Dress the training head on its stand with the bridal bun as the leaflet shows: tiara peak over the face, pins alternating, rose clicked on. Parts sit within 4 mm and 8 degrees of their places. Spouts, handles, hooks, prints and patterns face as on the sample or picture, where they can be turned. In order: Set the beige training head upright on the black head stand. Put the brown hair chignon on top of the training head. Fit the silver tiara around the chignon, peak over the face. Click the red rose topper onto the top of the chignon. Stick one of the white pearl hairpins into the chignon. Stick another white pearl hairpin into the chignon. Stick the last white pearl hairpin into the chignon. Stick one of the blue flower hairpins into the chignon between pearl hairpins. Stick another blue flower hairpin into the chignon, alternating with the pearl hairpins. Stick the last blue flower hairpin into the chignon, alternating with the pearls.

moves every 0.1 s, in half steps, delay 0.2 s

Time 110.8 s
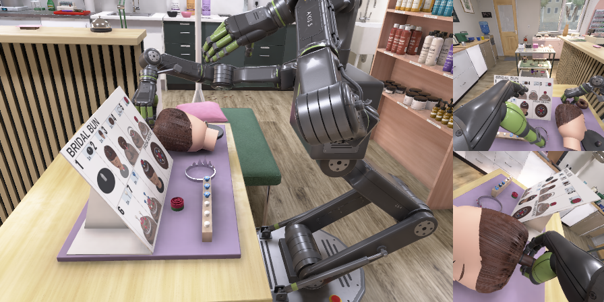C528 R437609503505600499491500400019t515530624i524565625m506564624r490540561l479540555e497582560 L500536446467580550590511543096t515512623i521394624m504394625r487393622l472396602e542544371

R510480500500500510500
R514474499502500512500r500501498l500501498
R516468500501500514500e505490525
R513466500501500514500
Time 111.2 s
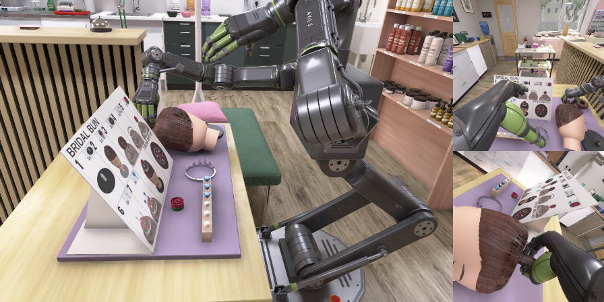C528 R438607503501600499491499400019t515530624i524565625m506564625r490541558l479540553e497582563 L500536446467580550590510543096t515512623i521394624m504394625r487393622l472396602e542544371

R507468502501500514500r500501499l500501499
R500468503500500516500
R497464505500500516500
R494466505501500514500r499501499
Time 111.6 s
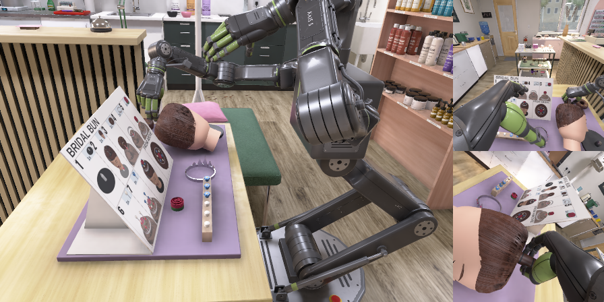C528 R440601503490600501491500400020t515530624i524565625m506564625r490541557l478541552e498581568 L501536446466580550590511543096t515512623i521394624m504394625r487393622l472396602e542544371

R491468505503500516500
R489470506501500517500
R488470507500500516500
R486470509501500514500
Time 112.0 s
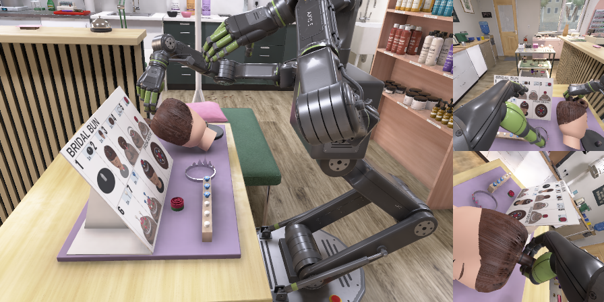C528 R438595504479598502491500400020t515530624i524565625m506564625r490542556l478542551e499579570 L500536446467580550590511543096t515512623i521394624m504394625r487393622l472396602e542544371

R485470507503500516500
R485472507503500516500
R485474507500500516500
R486474509500500516500
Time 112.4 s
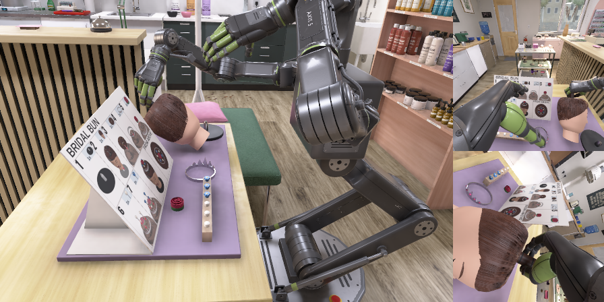C528 R434590505468595503491500400020t516530624i524565625m506564625r489543556l478542551e499577571 L500536446467580550590511543096t515512623i521394624m504394625r487393622l472396602e542544371

R486474509503500516500
R488474507503500516500
R491476508503500516500
R494478508500500516500
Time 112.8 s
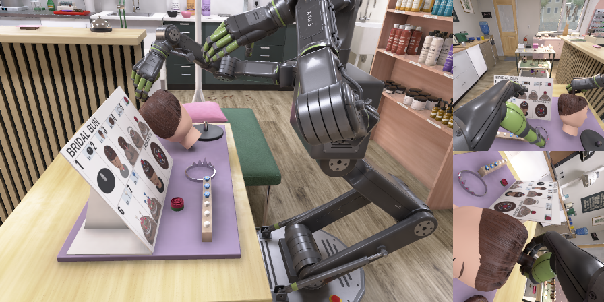C528 R430585507457590504491500400019t516530624i524565625m506564625r489543556l478542551e499575572 L500536446467580550590511543096t515512623i521394624m504394625r487393622l472396602e542544371

R497478505500500516500
R498480504501500514500
R503480503503500516500
R507480502503500516500
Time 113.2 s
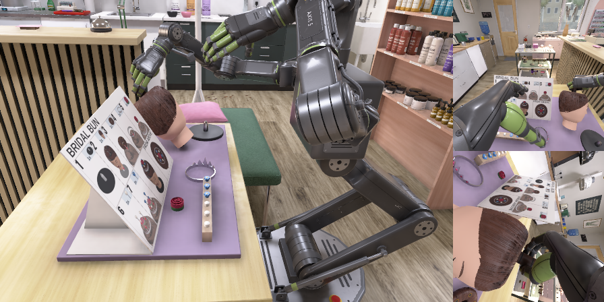C528 R427581508447585505491499400019t516530624i524565625m506564625r489543556l478542551e500575574 L500536446467580550590511543096t515512623i521394624m504394625r487393622l472396602e542544371

R513482503501500514500
R517484502500500516500
R521484501501500517500t502537482m499482492
R527484498501500514500e512498524
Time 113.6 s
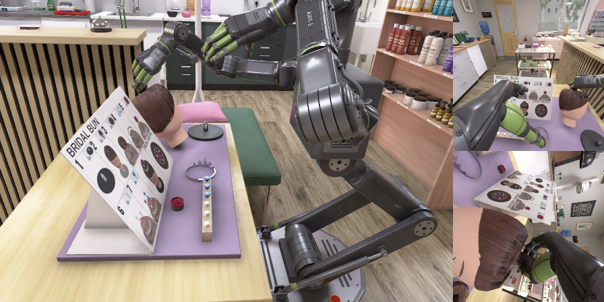C528 R428577508438578506491500400019t516530624i524565625m506564624r489543556l478542551e501576577 L500536446467580550590511543096t515512623i521394624m504394625r487393622l472396602e542544371

R529484497501500514500
R527488498502500512500
R523490499500500510500
R517492499501500507500
